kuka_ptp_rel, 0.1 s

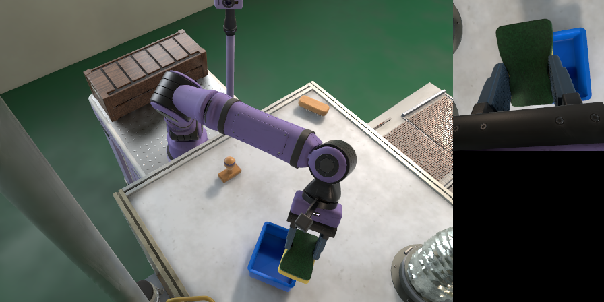R joints -144 -30 -118 68 117 -87 76, 907 -167 135, 33 -52 -79, -84 -54 0, 47. Camera 1043 -454 856, -48 34 -81, 58 81 -1

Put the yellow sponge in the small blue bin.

PTP_REL {A1 0.38, A2 -0.45, A3 0.53, A4 -0.85, A5 1.46, A6 -1.18, A7 -0.94}
GRIP(45.2)
